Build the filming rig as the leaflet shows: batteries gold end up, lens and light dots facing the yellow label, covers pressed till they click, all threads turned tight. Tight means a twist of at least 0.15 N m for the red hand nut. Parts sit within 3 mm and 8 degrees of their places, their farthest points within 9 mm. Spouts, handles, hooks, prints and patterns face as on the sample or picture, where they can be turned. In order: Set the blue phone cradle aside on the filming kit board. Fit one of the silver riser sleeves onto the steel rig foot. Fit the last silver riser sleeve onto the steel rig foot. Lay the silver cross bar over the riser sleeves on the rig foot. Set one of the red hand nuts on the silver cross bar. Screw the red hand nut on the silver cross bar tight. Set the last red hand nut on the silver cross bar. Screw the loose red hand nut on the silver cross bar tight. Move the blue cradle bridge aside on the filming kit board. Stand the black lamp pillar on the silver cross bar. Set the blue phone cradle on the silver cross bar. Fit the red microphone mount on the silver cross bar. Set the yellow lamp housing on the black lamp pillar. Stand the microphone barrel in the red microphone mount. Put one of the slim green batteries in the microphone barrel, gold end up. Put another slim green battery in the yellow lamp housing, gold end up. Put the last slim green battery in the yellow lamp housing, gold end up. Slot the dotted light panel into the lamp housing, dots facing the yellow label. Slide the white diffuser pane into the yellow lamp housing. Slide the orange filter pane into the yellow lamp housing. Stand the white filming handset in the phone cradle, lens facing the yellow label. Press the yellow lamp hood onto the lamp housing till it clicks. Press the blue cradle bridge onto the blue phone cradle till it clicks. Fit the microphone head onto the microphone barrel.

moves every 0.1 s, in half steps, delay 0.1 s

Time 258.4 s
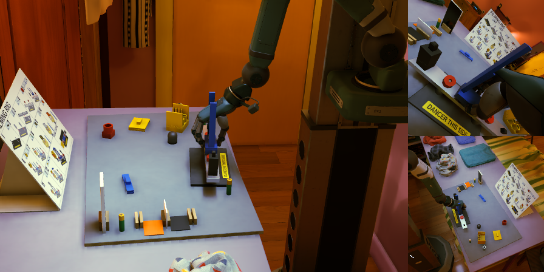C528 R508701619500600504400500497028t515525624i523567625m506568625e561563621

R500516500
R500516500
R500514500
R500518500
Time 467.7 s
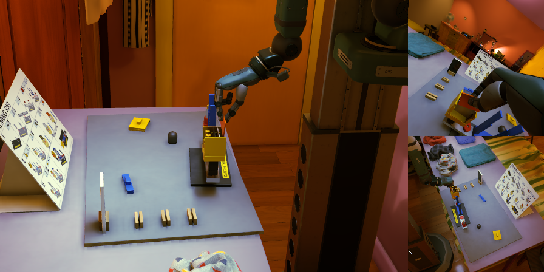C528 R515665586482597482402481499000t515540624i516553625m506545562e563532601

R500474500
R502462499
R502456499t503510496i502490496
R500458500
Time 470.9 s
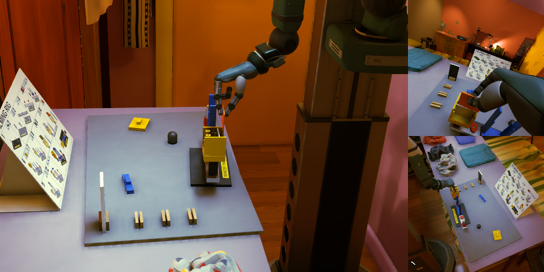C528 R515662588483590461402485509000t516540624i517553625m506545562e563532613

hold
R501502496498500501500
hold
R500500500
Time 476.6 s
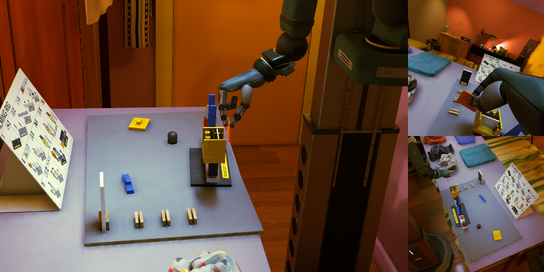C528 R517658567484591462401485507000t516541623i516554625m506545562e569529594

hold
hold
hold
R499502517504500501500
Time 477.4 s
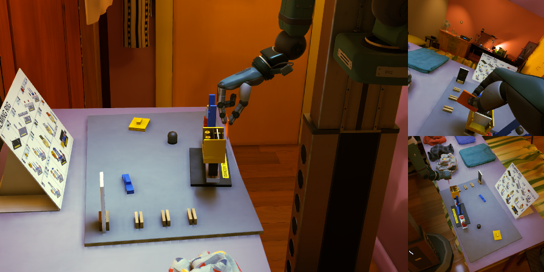C528 R516660573483593468401484505000t516541623i516554625m506545562e568529596

R494514550515498502500
R494512537511500501500
R495510526508500500500
R498506513t500509497i502489497
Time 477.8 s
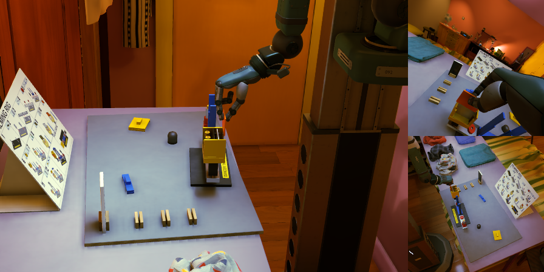C528 R515663584482596479402483502000t516541623i516554625m506545562e565531601

hold
R501500502
hold
hold
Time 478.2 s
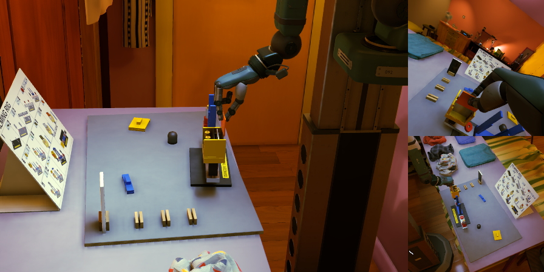C528 R515664585483597480402483502000t515540624i517553625m506545562e564531601

hold
B501500500
B507500500
B516500500
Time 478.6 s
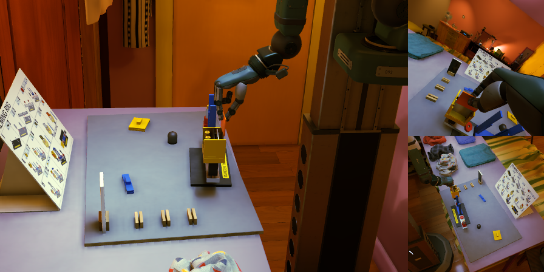C528 R515664585483597480402483502000t515540624i517553625m506545562e564531601

B519500500
B512500500
hold
hold
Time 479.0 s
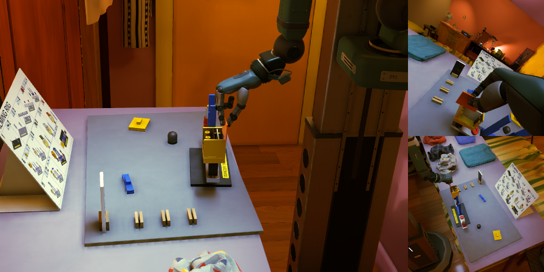C528 R516664578483597481402483502000t515540624i517553625m506545562e565531595

hold
hold
hold
hold
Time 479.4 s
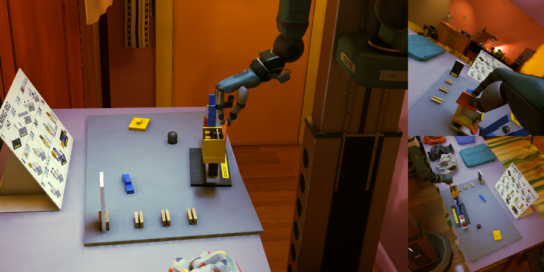C528 R515664579483597481402483502000t515540624i517553625m506545562e565531595

hold
hold
hold
R498498513500504500500
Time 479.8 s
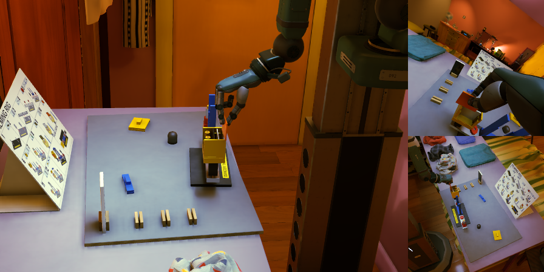C528 R515664579483597480402483502000t515540624i517553625m506545562e565531595

R496496528499508498500
R496498530499510498500
R499502523498508501500t501511496i501491496
R500502513
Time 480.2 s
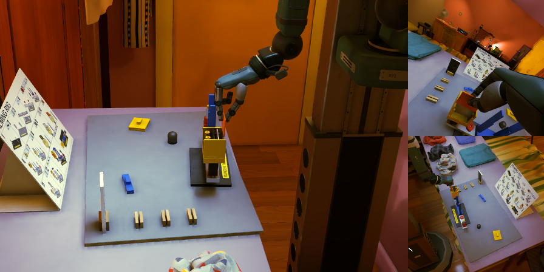C528 R515663584482597481402484507000t515540624i517553625m506545562e565531598

hold
hold
hold
R498500501
hold
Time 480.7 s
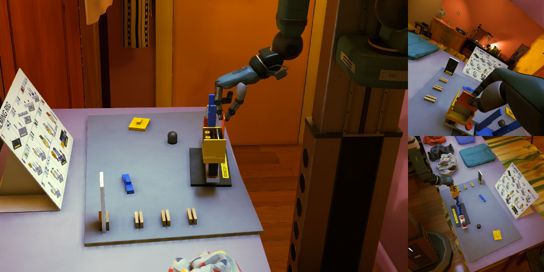C528 R515664585482596481402483508000t515540624i516553625m506545562e565531598

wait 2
R502502499
R502506499501500498500
R500510500
R500510500
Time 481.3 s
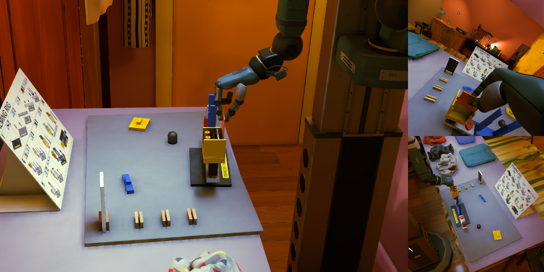C528 R515664585482597481402484508000t515540624i516553625m506545562e564531598

R501510502
R500510500
R500510500
R500510500
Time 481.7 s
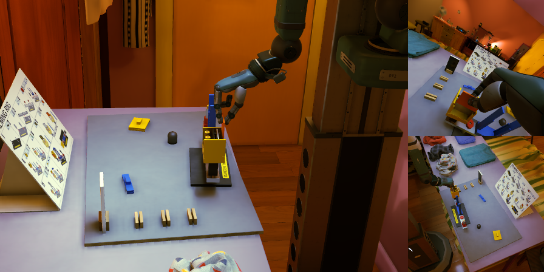C528 R515666586483597481402484508000t515540624i516553625m506545562e562533598

R500510500
R500510500
R500510500
R500510500
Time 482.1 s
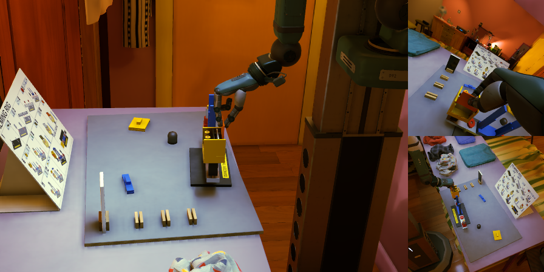C528 R515669586483597481402484508000t515540624i516553625m506545562e560535598

R500510500
R500510500
R500510500
R500510500
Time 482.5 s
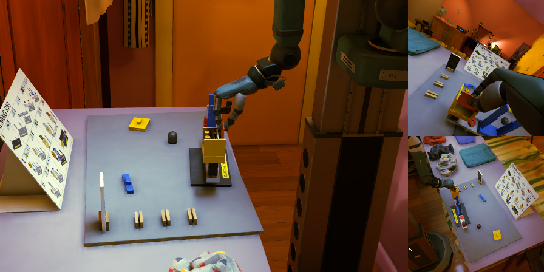C528 R515671586483597481402484508000t515540624i516553625m506545562e558537598

R500508500
hold
hold
hold
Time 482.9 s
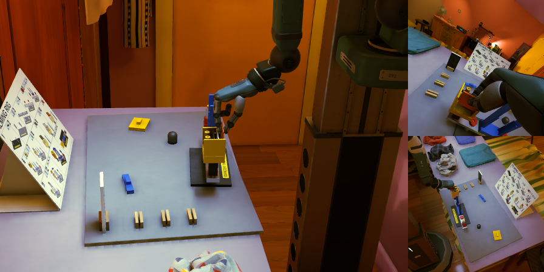C528 R515673586483597481402484508000t515540624i516553625m506545562e557539597

Rt501505498i501495498
Rt499500500i500499500
Rt500498500i500502500
Rt500496500i499504500
Rt500496500i499505500
hold
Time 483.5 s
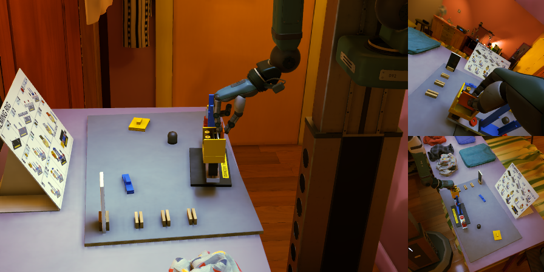C528 R515673586483597481402484508000t515538624i516555625m506545562e557539597

Rt500498500i499504500m500500502
Rt500498500m500499507
R502498499i500502500m500499505
Rm500499508
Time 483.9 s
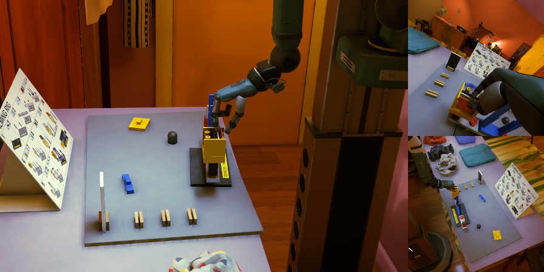C528 R515672586483597481402484508003t515534624i516560625m506544565e557539597

R500492500
R500486500m500500505
R500478500
R500472500m500500502
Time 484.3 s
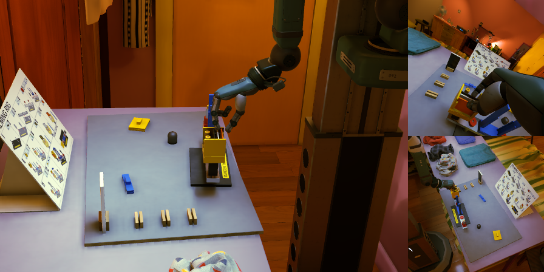C528 R515671586483597481402484508003t515533624i516561625m507543572e558537598

R500476500
hold
hold
hold
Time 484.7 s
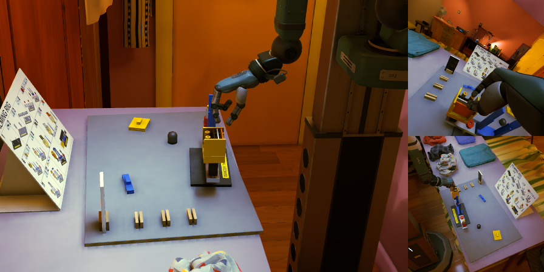C528 R515666586483597481402484508004t515533624i516561625m507543574e562533598

hold
hold
hold
hold
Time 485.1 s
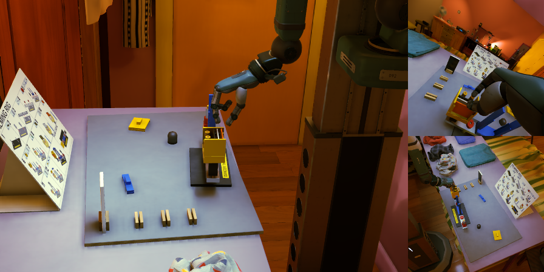C528 R515667586483597481402484508004t515533624i516561625m507543574e562533598

Rt500499500i500501500
Rt500493502i500509502m499500507
Rt500478503i500523503m498508528
Rt500465501i503533501m497535546
Rt500463498i505531498m500558542
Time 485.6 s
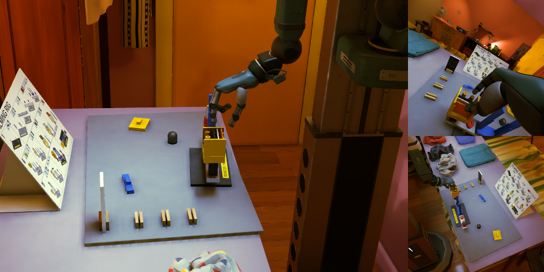C528 R515667586483597481402484508024t515521626i516576628m506545592e562533598

Rt500473496i506524496m500554523
Ri506514497m503531505
Rm502513499
Rm501505500
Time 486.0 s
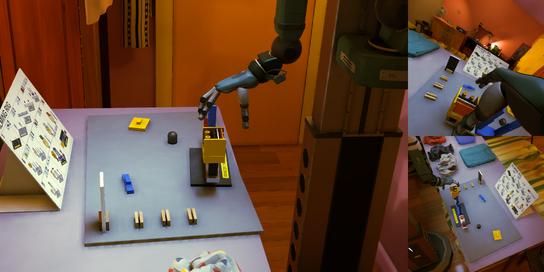C528 R515667586483597481402484508096t515489623i523605624m506602625e562533598

hold
B493500500
B484500500
B480500500
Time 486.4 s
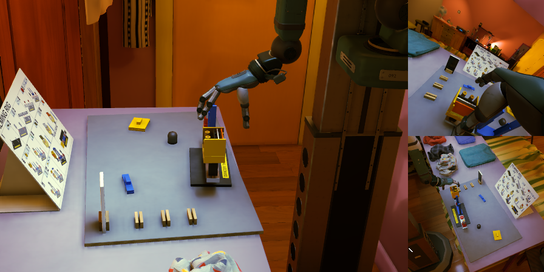C528 R515667587483597481402484508096t515488623i524605625m506606625e562533599

B486500500
hold
hold
hold
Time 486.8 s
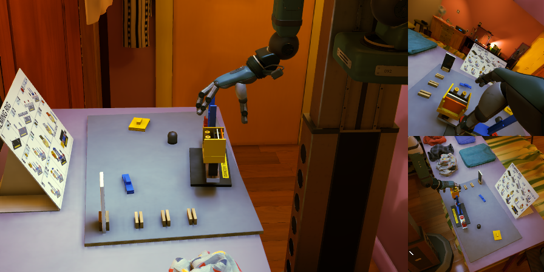C528 R514667592483597481402484508096t515488623i524605625m506606625e561533605

hold
hold
R499500498
hold
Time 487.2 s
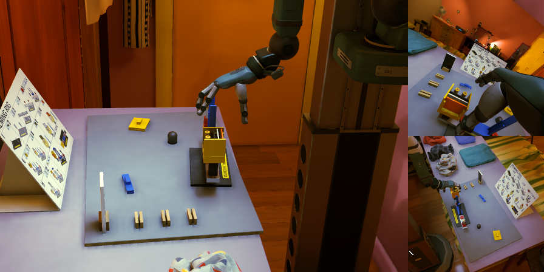C528 R514667592483597481402484508096t515488623i524605625m506606625e561533605

hold
hold
hold
hold
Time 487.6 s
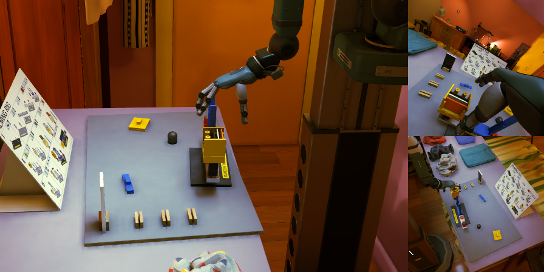C528 R514667592483597481402484508096t515488623i524605625m506606625e561533605

R497484497t500516502i500489501m500490500
R488472493500498500500t500517502i500487501m500488500
R469478480501496498500t500515501i500488500m500489500
R446494464501492496500t500510500i500491500m500489500
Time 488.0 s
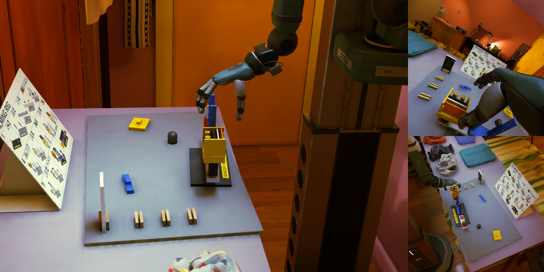C528 R512663591483597481402484507078t515502625i524594626m506596625e564531605

R425506451503490495500t500509500i500489500m500488500
R417514445503490495500t500511500i500488500m500488500
R415516446503490495500t500510500i500490500m500488500
R415516444503490495500t500509500i500489500m500488500
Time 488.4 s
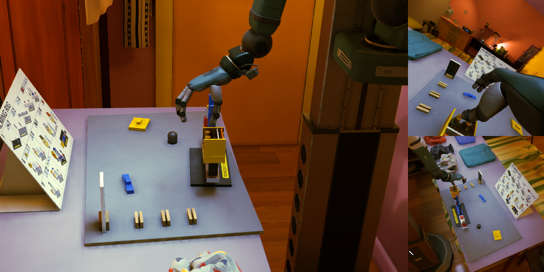C528 R497665581489598482401488500054t515513625i524581626m506583626e562534601

R415518444503492495500t500509500i500488500m500488500
R414518442501492496500t500509500i500494500m500493500
R415516444501492498500t500504500i500494500m500494500
R415516444503492497500i500498500m500499500
